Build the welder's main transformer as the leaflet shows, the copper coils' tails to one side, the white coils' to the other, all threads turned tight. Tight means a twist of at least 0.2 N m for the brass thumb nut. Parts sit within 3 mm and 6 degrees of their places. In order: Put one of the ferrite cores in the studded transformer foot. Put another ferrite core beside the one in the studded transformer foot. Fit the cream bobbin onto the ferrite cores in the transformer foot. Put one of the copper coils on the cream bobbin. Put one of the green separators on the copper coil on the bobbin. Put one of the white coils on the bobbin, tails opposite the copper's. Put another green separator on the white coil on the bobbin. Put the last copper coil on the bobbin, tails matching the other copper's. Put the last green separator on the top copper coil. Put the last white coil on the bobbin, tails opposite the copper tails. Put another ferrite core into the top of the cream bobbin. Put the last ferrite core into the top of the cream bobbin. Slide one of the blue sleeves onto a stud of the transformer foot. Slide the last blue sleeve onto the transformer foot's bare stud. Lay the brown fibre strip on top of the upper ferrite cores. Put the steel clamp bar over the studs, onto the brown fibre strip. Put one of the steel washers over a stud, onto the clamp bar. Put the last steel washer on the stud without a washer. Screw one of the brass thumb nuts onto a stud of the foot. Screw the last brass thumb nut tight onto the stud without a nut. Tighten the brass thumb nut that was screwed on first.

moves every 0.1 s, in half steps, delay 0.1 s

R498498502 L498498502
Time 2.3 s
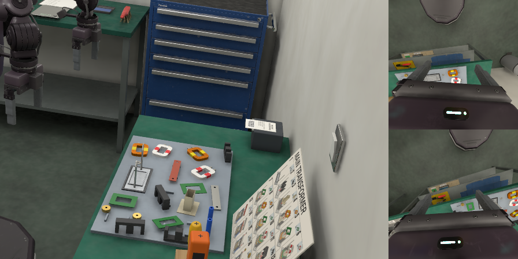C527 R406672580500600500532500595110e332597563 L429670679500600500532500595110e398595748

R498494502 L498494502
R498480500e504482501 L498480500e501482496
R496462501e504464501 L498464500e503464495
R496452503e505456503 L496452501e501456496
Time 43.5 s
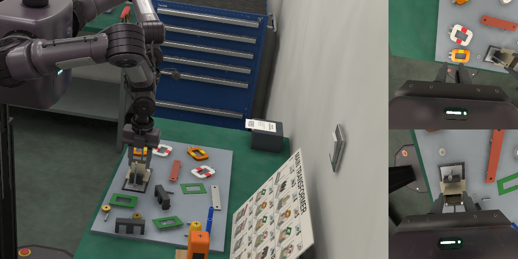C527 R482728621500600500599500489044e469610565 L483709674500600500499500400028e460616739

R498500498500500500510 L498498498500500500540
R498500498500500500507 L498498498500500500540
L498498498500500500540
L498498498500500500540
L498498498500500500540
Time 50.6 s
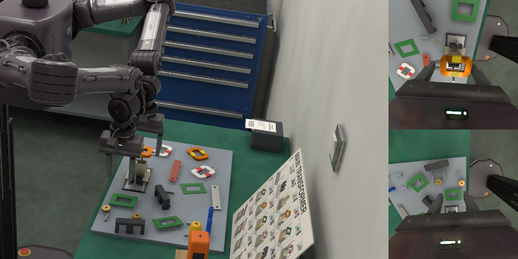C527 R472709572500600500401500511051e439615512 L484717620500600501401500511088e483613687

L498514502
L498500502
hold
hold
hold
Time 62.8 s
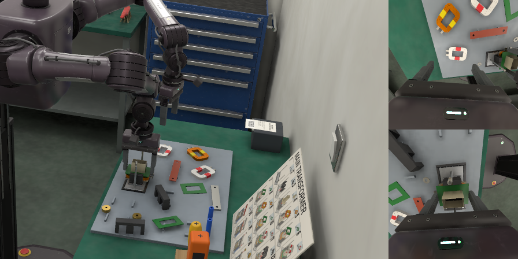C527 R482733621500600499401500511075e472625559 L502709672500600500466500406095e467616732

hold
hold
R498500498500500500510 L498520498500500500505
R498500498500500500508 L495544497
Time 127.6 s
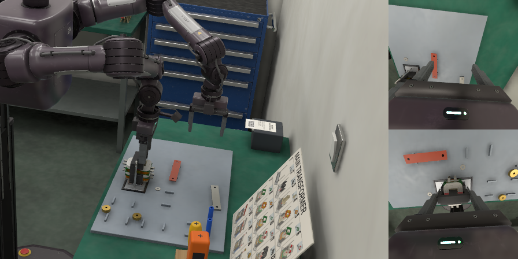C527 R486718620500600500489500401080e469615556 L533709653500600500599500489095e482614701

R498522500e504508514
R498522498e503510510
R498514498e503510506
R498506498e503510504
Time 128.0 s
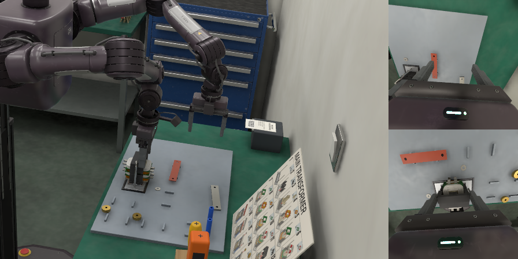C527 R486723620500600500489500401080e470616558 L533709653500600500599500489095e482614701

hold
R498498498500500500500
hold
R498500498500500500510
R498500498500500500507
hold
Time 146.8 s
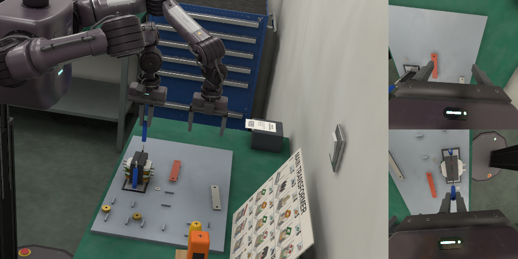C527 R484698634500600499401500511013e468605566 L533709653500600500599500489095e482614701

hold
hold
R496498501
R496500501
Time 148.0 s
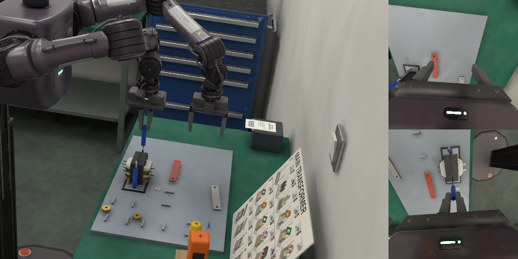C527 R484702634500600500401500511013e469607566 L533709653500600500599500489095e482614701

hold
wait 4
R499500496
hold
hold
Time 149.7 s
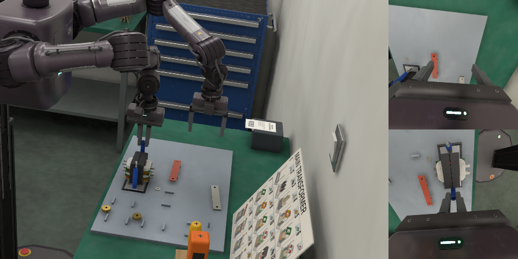C527 R484717634500600500401500511013e471616568 L533709653500600500599500489095e482614701

R498534498
R498522498
R498510498500500500500
R498502498
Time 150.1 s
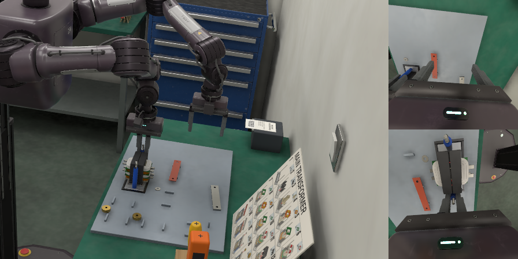C527 R484726634500600500401500511013e472620570 L533709653500600500599500489095e482614701

hold
hold
R498500498500500500510 L498498498500500500460
R498498498500500500508 L498498498500500500460
L498498498500500500460
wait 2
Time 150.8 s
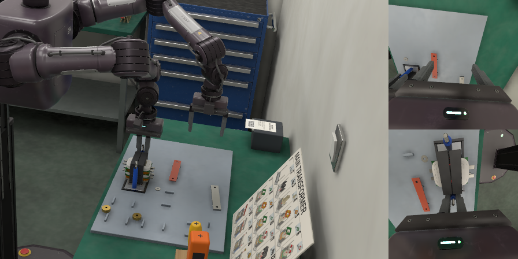C527 R484726634500600500401500511013e472620570 L533709653500600500599500489095e482614701

hold
hold
R498500498 L496498499500500498460
L496498499500500498460
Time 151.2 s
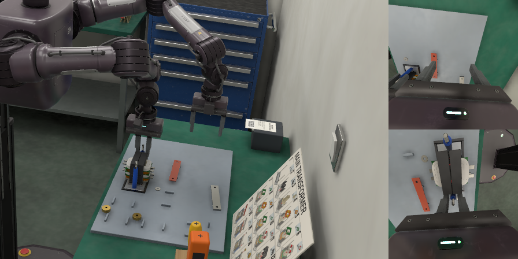C527 R484726634500600500401500511021e472620570 L533709653500600500599500489077e482614701

L498498498500500500474
hold
hold
R498484498
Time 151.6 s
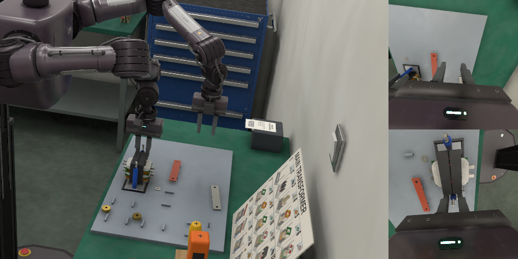C527 R484726634500600500401500511021e472620570 L533709653500600500599500489037e482614701

R498458498
R498434498
R499416496
R506422487500498500500e485454482
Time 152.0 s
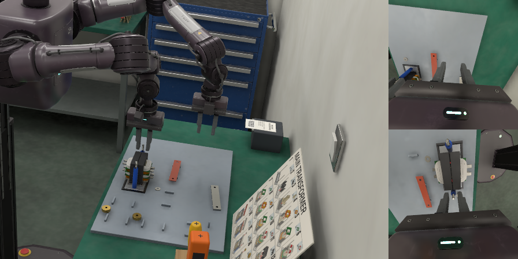C527 R484717634500600500401500511021e471615568 L533709653500600500599500489036e482614701

R518446473
R536474454500496502500
R557494433500496502500
R569504417500494500500 L495510497
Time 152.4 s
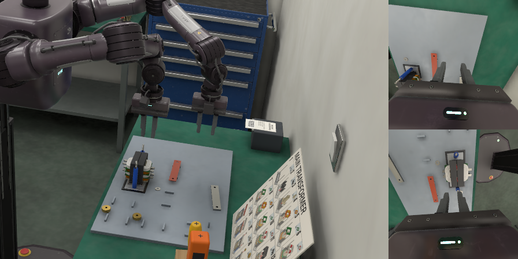C527 R488705628500600500400500509021e468608562 L533709653500600500599500489036e482614701

R572506413500494498500 L489526492
R572506413500494498500e491498469 L471542480
R572504413500494500500e493498477 L446556461
R572504413500494500500e495502482 L428560450
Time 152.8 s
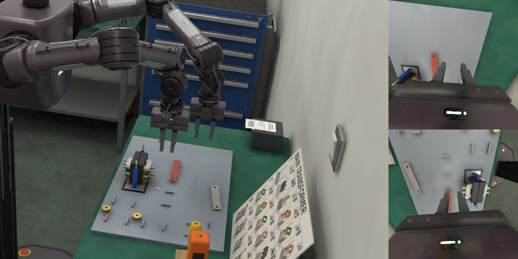C527 R505707610500600500400500505021e466608553 L531715650500600500599500489036e483617701

R572506413500494498500 L423556443
R572506413500494498500 L430546448
R570506415500494500500 L448536461
R562504426e513532506 L469524478
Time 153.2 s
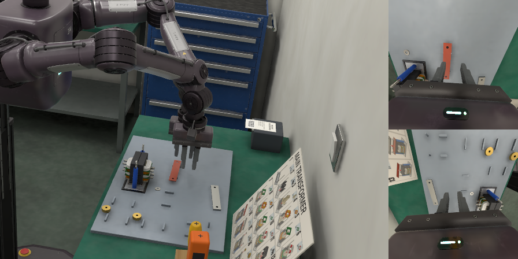C527 R522708590500600500400500500021e465609549 L515727639500600500599500489036e484624698

R545502447500496498500
R526502468
R508498489
L496498503
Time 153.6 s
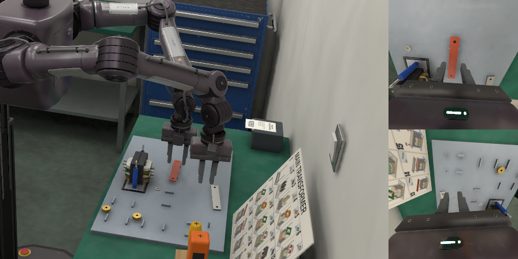C527 R533709577500600501400500497021e467613549 L512731636500600500599500489036e485626696

hold
hold
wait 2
R496500503
hold
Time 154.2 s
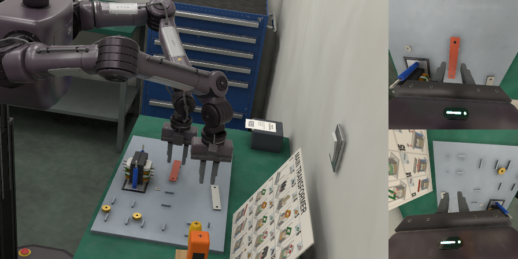C527 R533709577500600500400500497021e467613549 L512731636500600500599500489036e485626697

R496500503
hold
hold
L498512500
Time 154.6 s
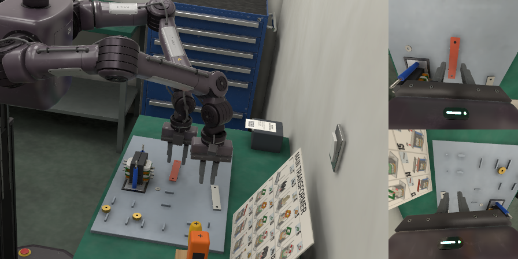C527 R533709577500600500400500497021e467613549 L511731636500600500599500489036e485626697

L498524500
L498526500
L498520500
L496520501
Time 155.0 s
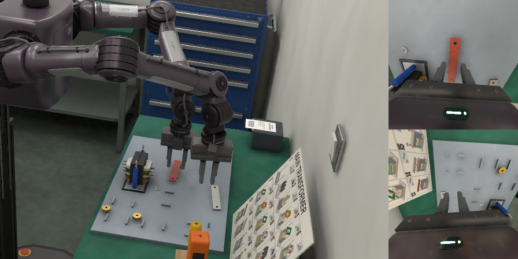C527 R533709577500600500400500497021e467613549 L511736636500600500599500489036e485628696

L498518500
L498510500
hold
hold
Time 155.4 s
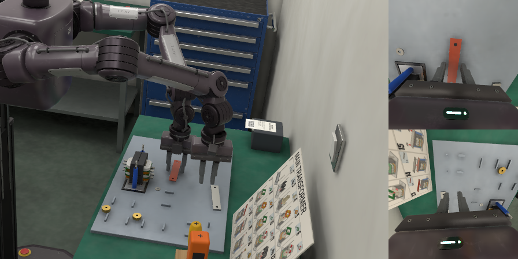C527 R533709577500600500400500497021e467613549 L511739636500600500599500489036e485631695

L498498500500500500480
hold
hold
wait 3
L496496501
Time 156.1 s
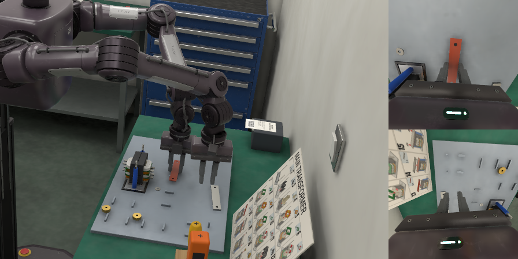C527 R533709577500600500400500497021e467613549 L511739636500600500599500489023e485631695

L494482499500500500492e499486496
L491466495
L476446487
L457432480
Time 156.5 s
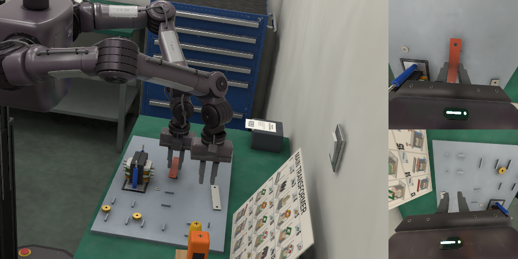C527 R533709577500600500400500497021e467614549 L510734635500600500599500489023e485628695

L439430471
L430434464
L425438460
L425442460e498460472
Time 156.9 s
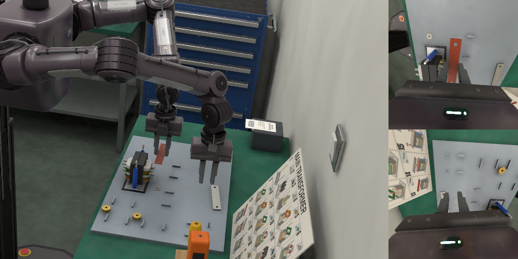C527 R533709577500600500400500497021e467614549 L497719628500600500599500489023e484621696

L434456465e495450466
L447474471
L463498483
L481514493
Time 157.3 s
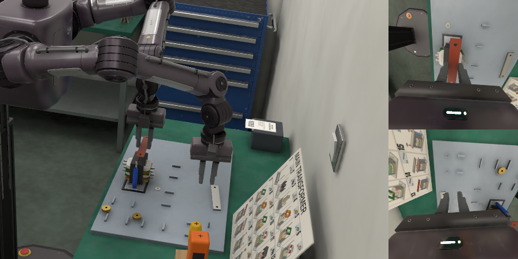C527 R533709577500600500400500497021e467613549 L483711621500600500599500489023e483613689

L492514499
L496504501
hold
hold
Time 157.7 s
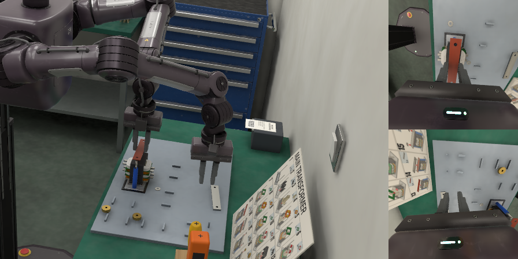C527 R533709577500600500400500497021e467613549 L482713621500600500599500489023e484614688

L498504500
L498512502
L498514502
L498512500
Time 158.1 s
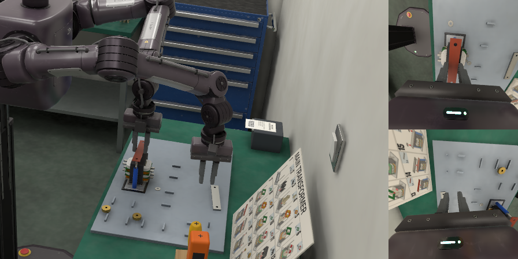C527 R533709577500600500400500497021e467613549 L482715621500600500599500489023e484615688

L498510500
L498508502
hold
hold
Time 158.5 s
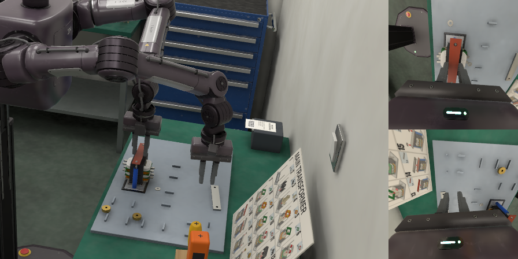C527 R533709577500600500400500497021e467613549 L482717621500600500599500489023e484617688

L498498500
hold
L498500500
L498508500
L498516502
L498516502
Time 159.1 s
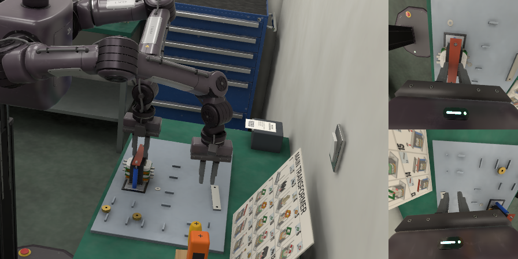C527 R533709577500600500400500497021e467613549 L482718620500600500599500489023e485617687

L498512500
L496506501
hold
hold
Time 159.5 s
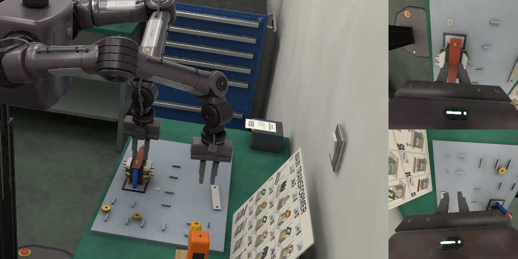C527 R533709577500600500400500497021e467613549 L482720621500600500599500489023e485619687

R501518506498500500515 L496502501500500500510
R506538515 L496502501500500500508
R516554540e525558545 L498502502
R529564562
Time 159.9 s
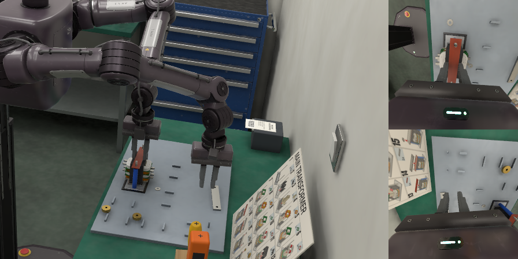C527 R534715580500600499400500497021e469616552 L482720620500600500599500489023e485619687

R535566576
R538558579 L500498502
R530546564 L501478506500504500500
R519530544e491558588 L499458510500510500500
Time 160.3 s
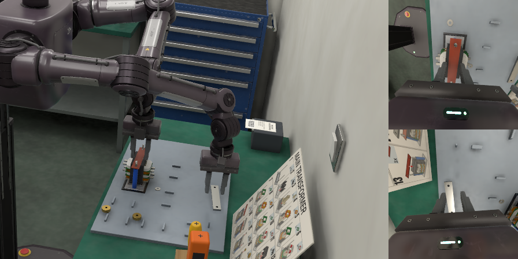C527 R542729596499600499400499497036e473632573 L482720621500600500599500489031e485619687

R507510521 L500456524500526500500e490464528
L504466540500546500500e486462541
R493498497 L510480557500564500500
L515492573500578500500
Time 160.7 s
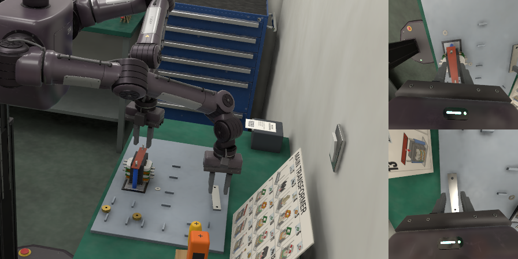C527 R545732600500600499400500497036e472639584 L483712628500600500593500463031e483611693

L518496578500584500500
L516496581500584500500e473478563
L514496579500584500500e470478559
L513496577500586500500e468482557
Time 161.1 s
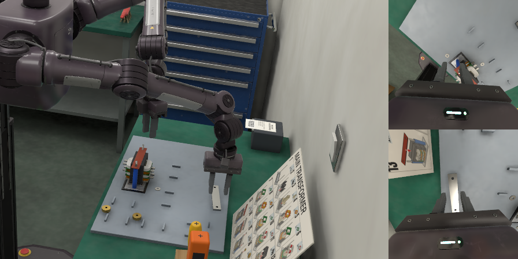C527 R545732601500600499400500497036e472639584 L487711646500600500553500415031e477607708

R493498497 L513494577500586498500e466496560
L513494577500586498500e467516565
L513496577502586500500e468530569
L514496579502586500500e465528562
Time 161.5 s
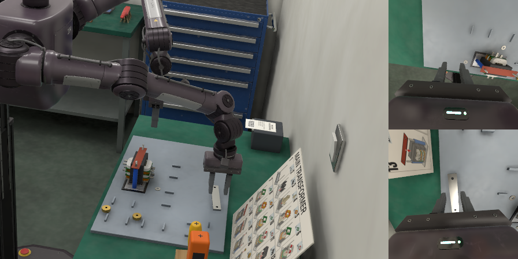C527 R545732601500600499400500497036e472640584 L491710663500600499490499401031e469606723

L515496577500584500500e462526556
L514494571500578500500e463520548
L508496555502564498500e470510533
L506496538502546498500e482502517
